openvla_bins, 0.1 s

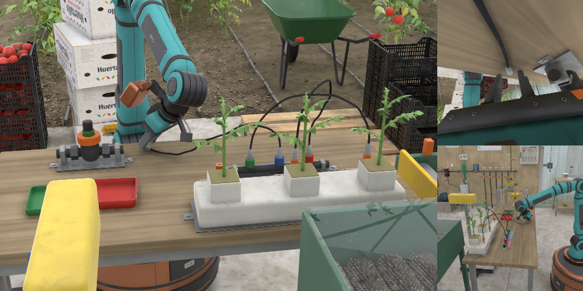R -192 -13 1604, -51 56 65, -55 36 -75, 32. Camera 705, -1 -90 -43

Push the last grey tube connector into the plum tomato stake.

128 129 128 128 128 128 74
